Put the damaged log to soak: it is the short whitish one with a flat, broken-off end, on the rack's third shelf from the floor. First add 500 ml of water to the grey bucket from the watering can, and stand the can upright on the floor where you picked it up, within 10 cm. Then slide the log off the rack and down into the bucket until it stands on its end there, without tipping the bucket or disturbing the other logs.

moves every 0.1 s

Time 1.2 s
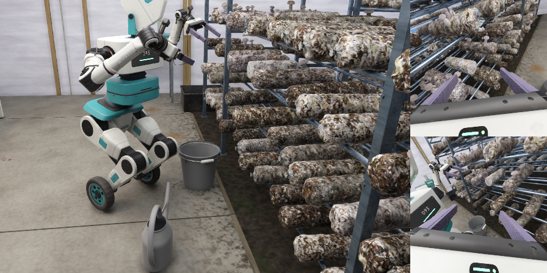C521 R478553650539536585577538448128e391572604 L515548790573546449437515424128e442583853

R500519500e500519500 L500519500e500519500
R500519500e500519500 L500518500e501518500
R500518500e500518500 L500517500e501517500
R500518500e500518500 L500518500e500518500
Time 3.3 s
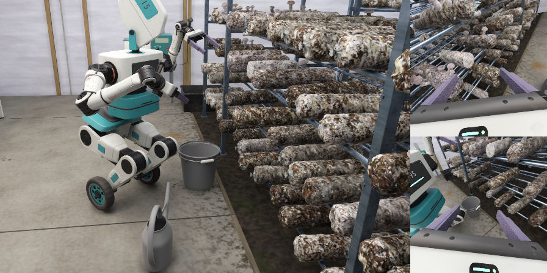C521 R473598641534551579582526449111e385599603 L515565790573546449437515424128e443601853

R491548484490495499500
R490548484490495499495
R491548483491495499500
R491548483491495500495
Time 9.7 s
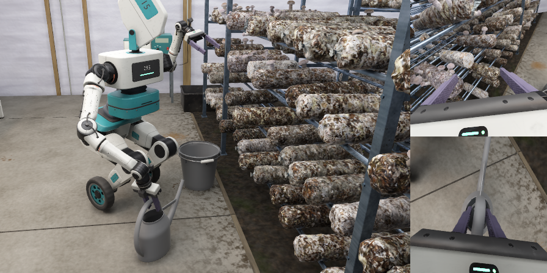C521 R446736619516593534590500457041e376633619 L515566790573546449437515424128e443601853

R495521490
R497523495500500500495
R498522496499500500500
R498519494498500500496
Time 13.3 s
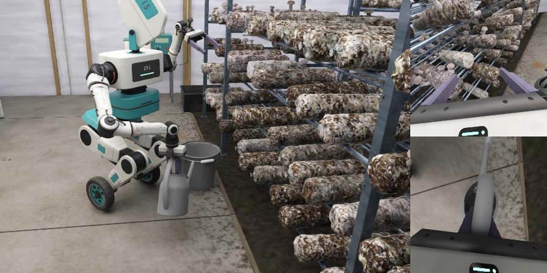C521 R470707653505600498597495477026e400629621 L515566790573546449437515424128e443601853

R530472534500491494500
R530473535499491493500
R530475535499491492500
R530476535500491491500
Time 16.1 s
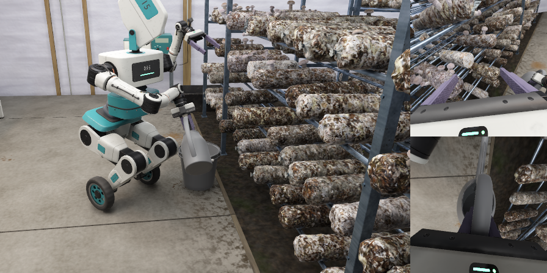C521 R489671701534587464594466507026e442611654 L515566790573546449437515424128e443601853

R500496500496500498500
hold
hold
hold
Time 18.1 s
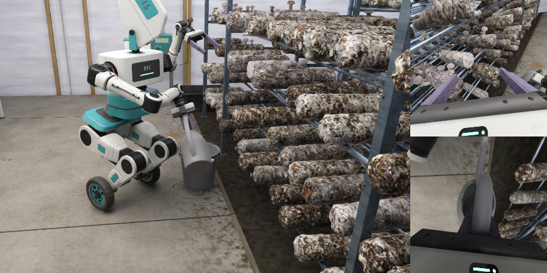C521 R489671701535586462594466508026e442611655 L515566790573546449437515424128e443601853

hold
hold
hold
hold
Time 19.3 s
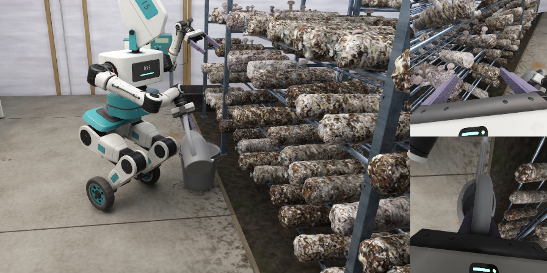C521 R489671701535586462594466508026e442611655 L515566790573546449437515424128e443601853

hold
hold
hold
hold
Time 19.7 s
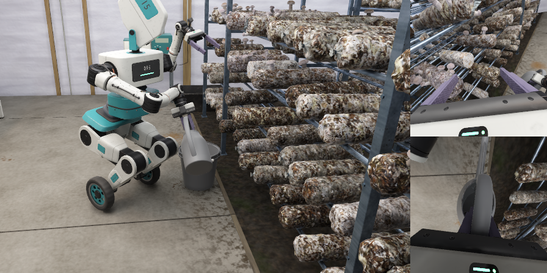C521 R489671701535586462594466508026e442611655 L515566790573546449437515424128e443601853

hold
hold
hold
hold
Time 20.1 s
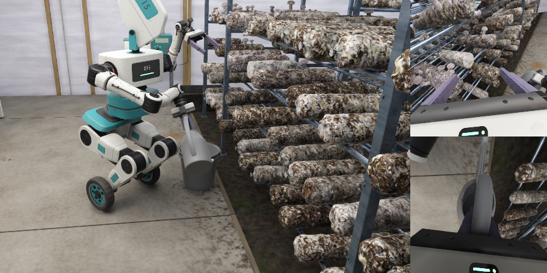C521 R489671701535586462594466508026e442611655 L515566790573546449437515424128e443601853

hold
hold
hold
hold
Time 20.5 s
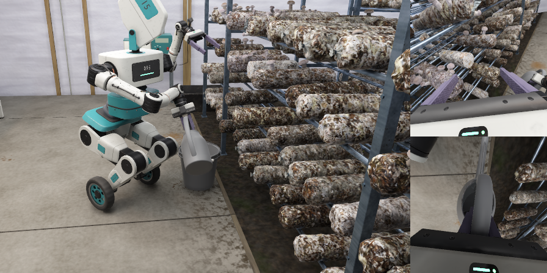C521 R489671701535586462594466508026e442611655 L515566790573546449437515424128e443601853

hold
hold
hold
hold
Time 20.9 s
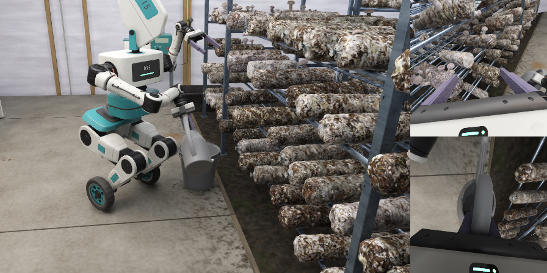C521 R489670701535586462594466508026e442611655 L515566790573546449437515424128e443601853

hold
hold
hold
hold
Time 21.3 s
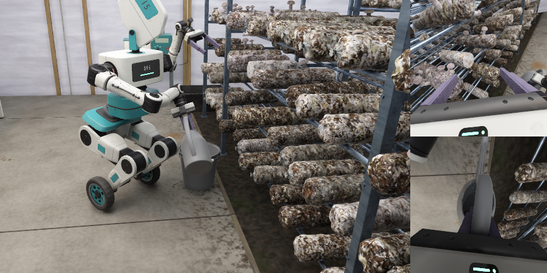C521 R489670701535586462594466508026e442611655 L515566790573546449437515424128e443601853

hold
hold
hold
hold
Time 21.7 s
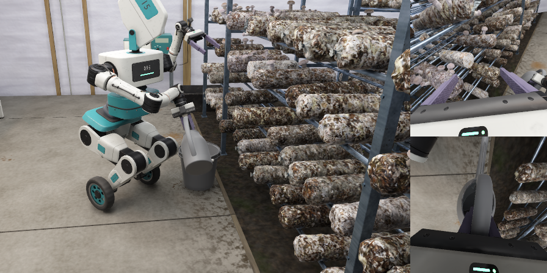C521 R489670701535586462594466508026e442611655 L515566790573546449437515424128e443601853

hold
hold
hold
hold
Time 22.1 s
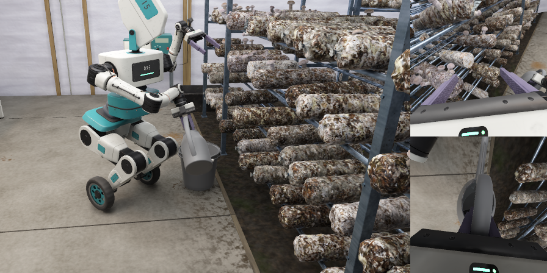C521 R489670701535586462594466508026e442611655 L515566790573546449437515424128e443601853

hold
hold
hold
hold
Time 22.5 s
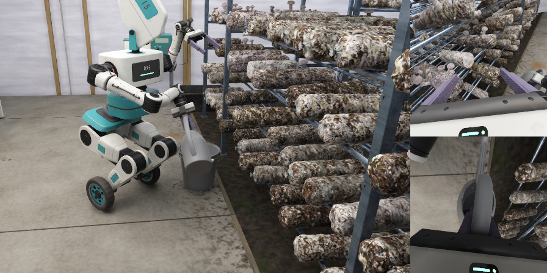C521 R489670701535586462594466508026e442611656 L515566790573546449437515424128e443601853

hold
hold
hold
hold
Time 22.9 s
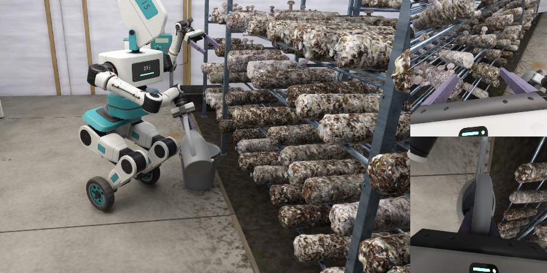C521 R489670701535586462594466508026e442611656 L515566790573546449437515424128e443601853

hold
hold
hold
hold
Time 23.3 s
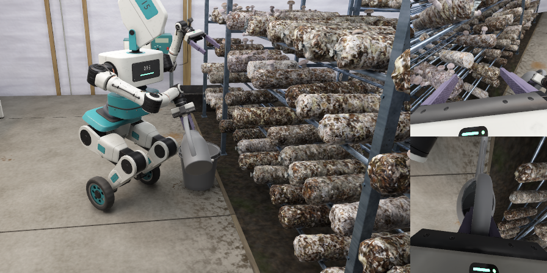C521 R489670701535585462594466508026e442611656 L515566790573546449437515424128e443601853

hold
hold
hold
hold
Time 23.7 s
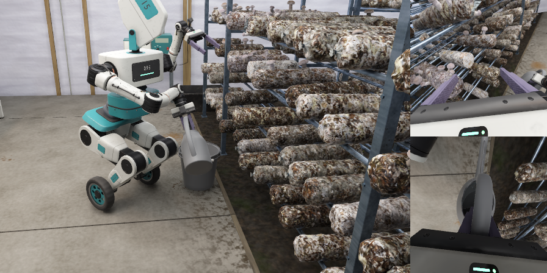C521 R489670701535585462594465508026e442611656 L515566790573546449437515424128e443601853

hold
hold
hold
hold
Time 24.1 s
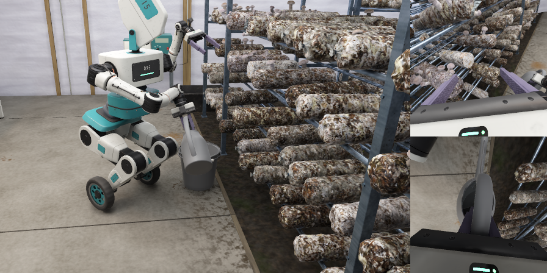C521 R489670701535585461593465508026e442611656 L515566790573546449437515424128e443601853

hold
hold
hold
hold
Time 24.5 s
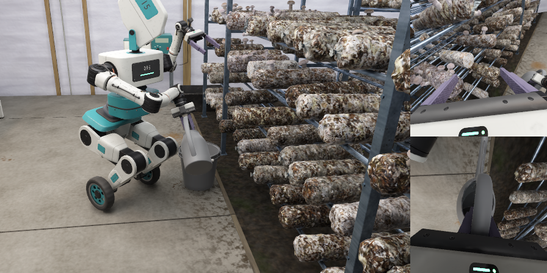C521 R489670701535585461593465508026e442611656 L515566790573546449437515424128e443601853

hold
R501499499500499499500
R508508492506497499500e494494478
R515517484512495500500e487493463
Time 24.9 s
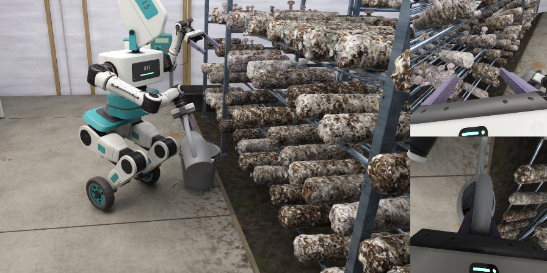C521 R491672700536587467593465509026e441610651 L515566790573546449437515424128e443601853

R518521480515495501500e480501461
R515522480515495501500e476507465
R507523474513498502500
R496524467510502505500
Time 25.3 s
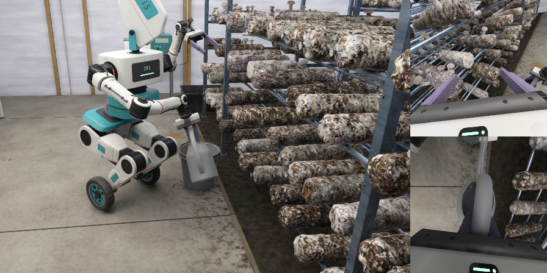C521 R497684690534594493594467507026e430613634 L515566790573546449437515424128e443601853

R483522462506506508500
R474520462503508509500e473511480
R470519462502509508500
R469520462502509508500
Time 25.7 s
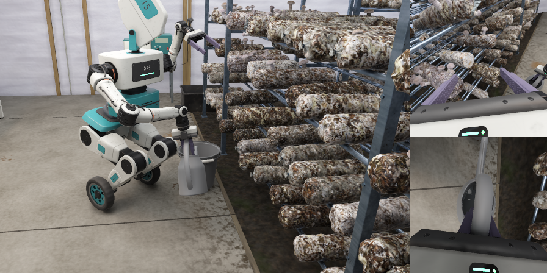C521 R487694673520598497598480494026e419617625 L515566790573546449437515424128e443601853

R470519463502509507500
R469519464501510506500
R469520465501510505500
R469522464501509506500
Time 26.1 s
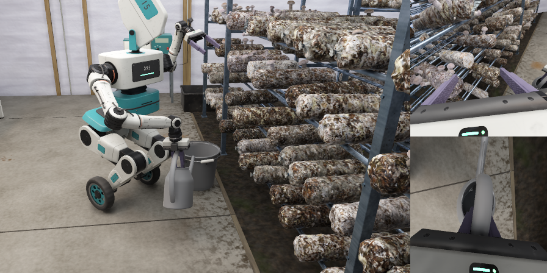C521 R473704656510599497597490480026e406619618 L515566790573546449437515424128e443601853

R470524465502508506500
R471524466501509505500
R472525466501509503500
R473526467500508502500
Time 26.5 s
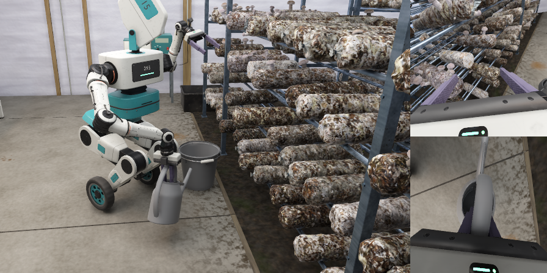C521 R462715643503600499595497468026e395621614 L515566790573546449437515424128e443601853

R475527469500507502500
R479528474500507501500
R485529482501505500500
R492529490501502500500
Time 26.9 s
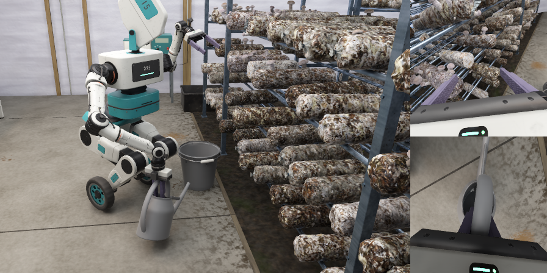C521 R451731629501600500590499457026e388624614 L515566790573546449437515424128e443601853

R494526489505500498500
R492523484509500496500
R489517478511500494500
R488513476513500493500
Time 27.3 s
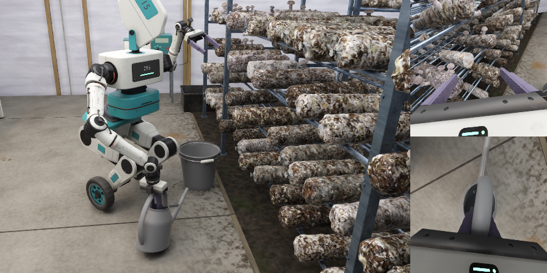C521 R449741624505599510590500457026e385628615 L515566790573546449437515424128e443601853

R487515476512500493500
R489516479511500494500
R491515485508500496500
R493513491505500497500
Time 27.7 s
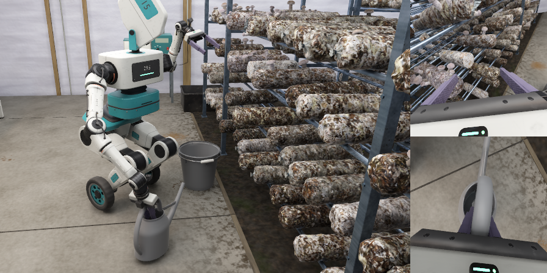C521 R443745612515594531590499457026e384632619 L515566791573546449437515424128e443601853

R496510498502500499500
hold
hold
R500498500499500499500
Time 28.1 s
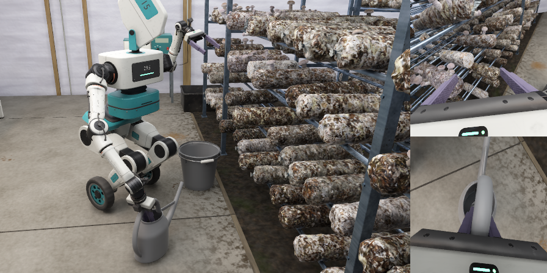C521 R442746610517592534590499457026e386634621 L514566791573546449437515424128e443601853

hold
hold
hold
hold
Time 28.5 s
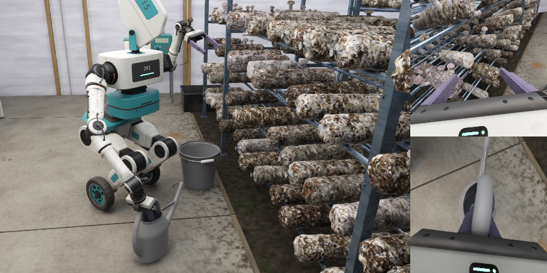C521 R442746610518593533590498457026e384634620 L515566790573546449437515424128e443601853

R500497500499500499500
hold
hold
hold
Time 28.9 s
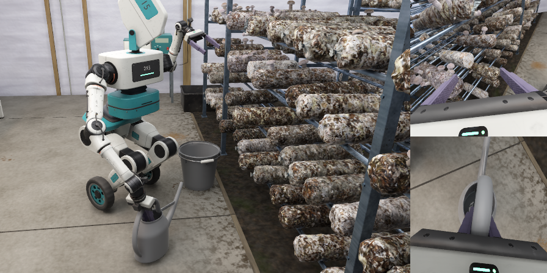C521 R442746610518593532590497457026e383633619 L515566790573546449437515424128e443601853

R500498499
R500501499501500501510
R500501499501500501507
hold
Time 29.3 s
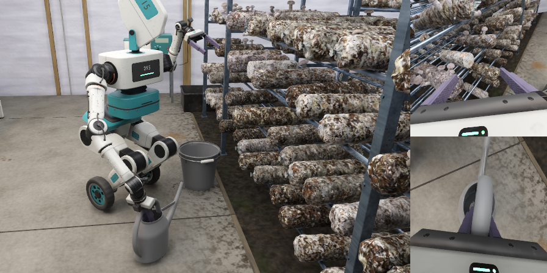C521 R442746610517593534590499457031e385634620 L515566790573546449437515424128e443601853

R499500501
L501500500
R502502506500500500504 L507499495500499501500
R505502512501500501508 L514498489499497502500
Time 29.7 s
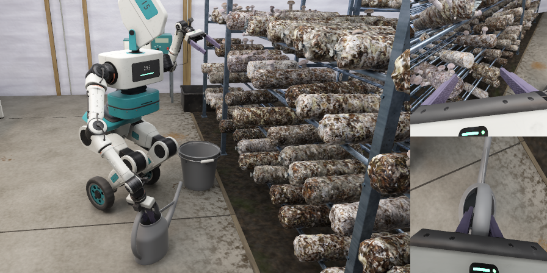C521 R443746611517593533590498457033e385634620 L516565790573546450438515423128e444599853

R505490511 L524496481498494502500
R503473506501500500516 L533495476497491502500
R500462501 L536496473497490503500e536471499
R499457499500500500508 L537497472497489502500
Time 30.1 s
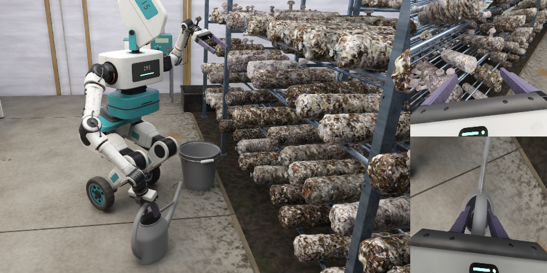C521 R444737614517592534590499457049e378628615 L529564780577548457447509416128e455588854

R498455498500500501500 L538499473496487501500
R498455498500500501509 L537502474496485501500
R499454499 L535506477496484500500
R500454500501499500510 L533508481496484499500
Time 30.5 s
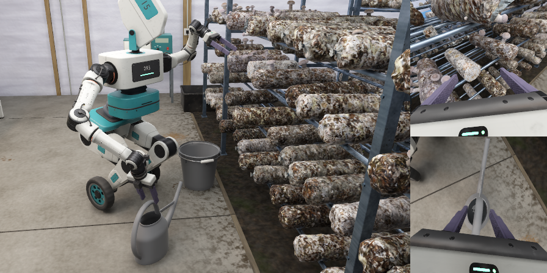C521 R443716613516593533590500457066e369616608 L546565769583548472466504406128e479579846

R501460503 L528510486496484498500
R503468506501500500504 L525512489496484498500
R504476507 L522513494497484498500
R503482505 L519513498498484497500
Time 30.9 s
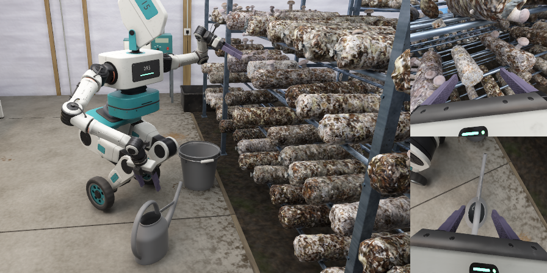C521 R444701615516593533590500457080e365610606 L557570764589545491490498400128e498583832

R501490503 L515512502500484496500e521507477
L511512506501484496500e517505479
L507509507501486496500e512504484
Re500500500 L505506507501489497500e506495492
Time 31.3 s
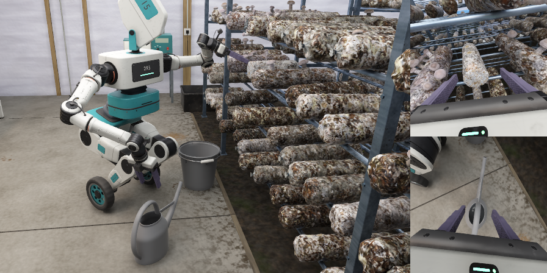C521 R444699616516593534590500457080e365609606 L562575766591540512514498401128e506586823

Re500500500 L503505506502492498500e500485499
L502504506502493499500e498483502
L501503504e498488501
L501501502500499500500e498495502
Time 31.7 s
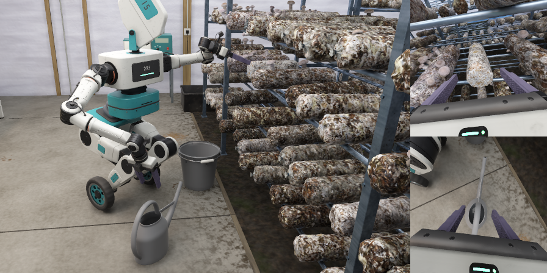C521 R445699616516593534590500457080e365609606 L563577768590537522524500403128e506580823

hold
L500501500
hold
hold
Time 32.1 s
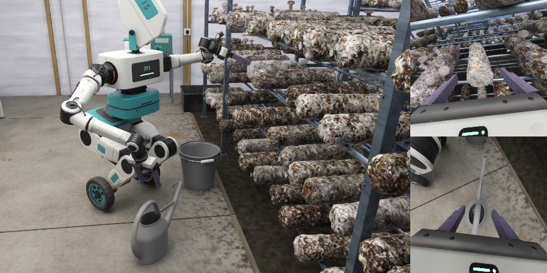C521 R445699616516593534590500457080e365609606 L564577768590537522524500403128e505579823

Le497492502
Le495486504
L500499500
Le497492502
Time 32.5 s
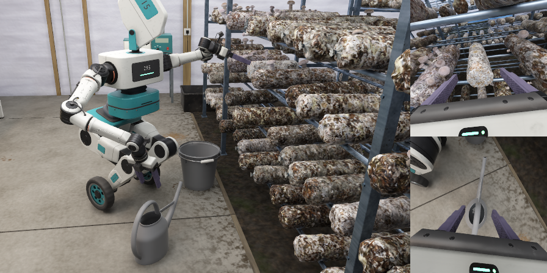C521 R444699616516593534590500457080e365609606 L564577768590537522524500403128e504576824

Le495488503
Le495488503
Le495488502
hold
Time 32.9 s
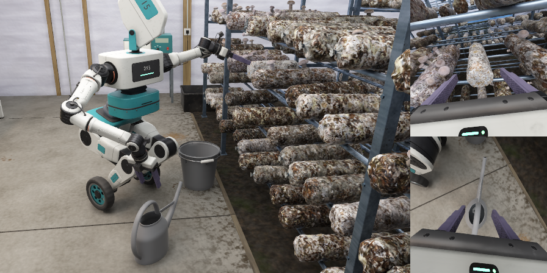C521 R445699616516593534590500457080e365609606 L564577768590537522524500403128e502571826

Le495489502
hold
Le494487502
Le494487502
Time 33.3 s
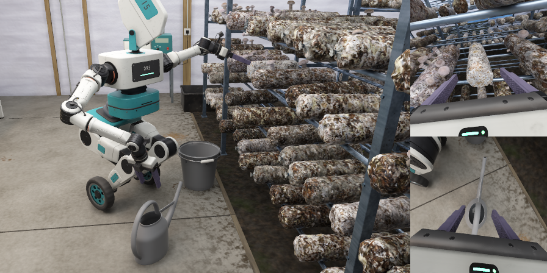C521 R445699616516593534590500457080e365609606 L564577768590537522524500403128e500566827

Le494487501
Le495489500
hold
hold
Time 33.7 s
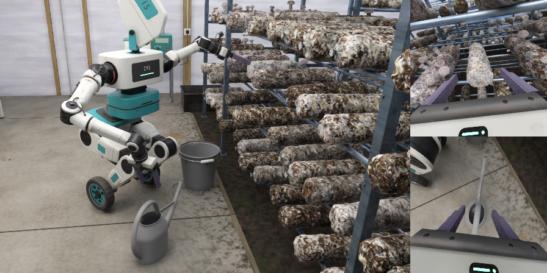C521 R444699616516593534590500457080e365609606 L564577768590537522524500403128e498562827

hold
L508504502500500499500
L519509504
L529516507501500498500e503517503
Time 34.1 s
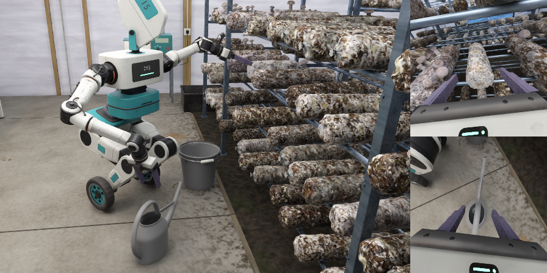C521 R444699616516593534590500457080e365609606 L568579769590537522524500403128e498564828

L536519508501500497500e504522503
L538520509500500497500
L537518508501500497500
L534515508501500497500
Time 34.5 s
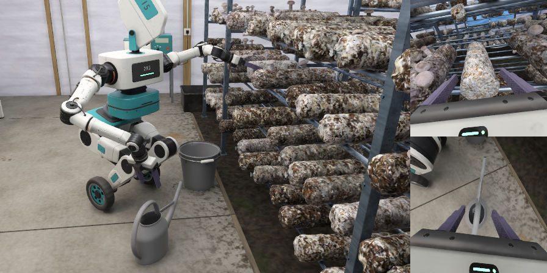C521 R444699616516593534590500457080e365609606 L582587772591533523525500403128e500571829

L531513507500501498496
L526509506
L521506505
L512503502
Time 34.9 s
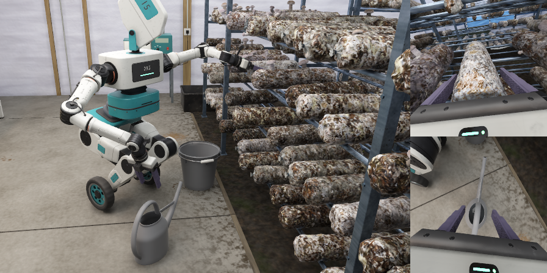C521 R445699616516593534590500457080e365609606 L596592776592531523524500403124e500572828

L504501501
hold
L500500500500500500460
L500499500500500500460
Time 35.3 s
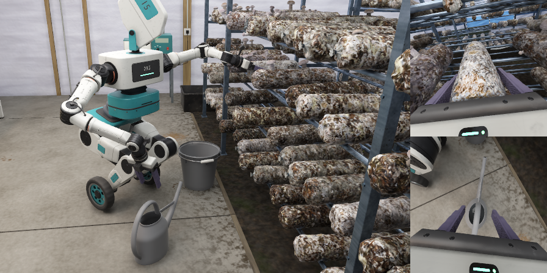C521 R444699616516593534590500457080e365609606 L597592776592531523524500403105e501572828

L500499499500500500460
L500499499500500499490
L500499499500500499490
L500499499500500500490
